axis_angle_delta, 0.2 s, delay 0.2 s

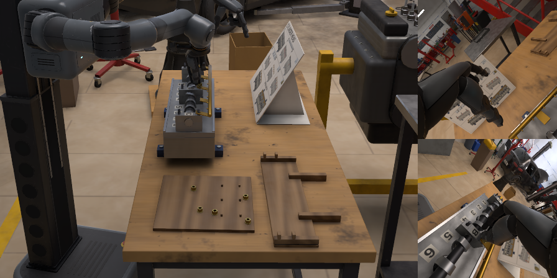R 456 70 197, 7 2 -100, -42 91 -1, 3, tips 18 37 124, 24 57 124, 6 57 125, -13 41 67. L 538 238 316, 1 0 -100, -100 0 -1, 70, tips 17 13 122, 29 -105 124, 6 -43 74, -13 -40 66. Base. Camera 928 -1640 865, -22 87 -45, 97 24 0

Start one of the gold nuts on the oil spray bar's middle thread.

right position: 0.6 0.1 0.4; rotation: 0.61 -0.76 0.22 0.8; gripper: 1.5; thumb: -1.2 -1.1 -0.1; index: 0.1 0.6 0.0; middle: 0.0 0.6 0.0; ring: 0.0 0.0 0.0
left position: 0.2 0.1 -0.1; rotation: -0.50 0.87 0.00 0.1; gripper: 7.0; thumb: 0.0 0.0 0.0; index: 0.0 0.0 0.0; middle: 0.0 0.0 0.0; ring: 0.0 0.0 -0.1
base: 0.0 0.0 0.0
